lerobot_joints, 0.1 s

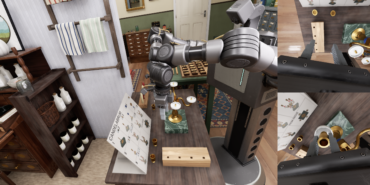R joints 119 24 -114 106 -71 24 51, 506 -180 231, -3 2 -100, -87 -49 2, 28. L joints 125 0 -121 72 -71 43 -61, 583 68 309, -1 -1 -100, -66 -75 1, 49. Torso joints 660. Base. Camera 820 581 780, -21 -83 -51, -93 33 -15
{"right_j1.pos": 119.1, "right_j2.pos": 23.8, "right_j3.pos": -114.1, "right_j4.pos": 106.0, "right_j5.pos": -70.8, "right_j6.pos": 24.1, "right_j7.pos": 51.1, "right_grip.pos": 25, "left_j1.pos": 124.8, "left_j2.pos": 0.1, "left_j3.pos": -121.1, "left_j4.pos": 72.4, "left_j5.pos": -71.2, "left_j6.pos": 42.9, "left_j7.pos": -61.3, "left_grip.pos": 44, "t1.pos": 659.6, "forward.pos": 0.0, "left.pos": 0.0, "turn_left.pos": 0.0}

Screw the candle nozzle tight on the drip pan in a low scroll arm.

{"right_j1.pos": 119.0, "right_j2.pos": 23.9, "right_j3.pos": -113.8, "right_j4.pos": 105.8, "right_j5.pos": -71.0, "right_j6.pos": 24.2, "right_j7.pos": 82.9, "right_grip.pos": 15, "left_j1.pos": 124.9, "left_j2.pos": 0.0, "left_j3.pos": -121.2, "left_j4.pos": 72.1, "left_j5.pos": -71.3, "left_j6.pos": 43.2, "left_j7.pos": -61.5, "left_grip.pos": 44, "t1.pos": 658.2, "forward.pos": -0.1, "left.pos": 0.0, "turn_left.pos": 0.0}
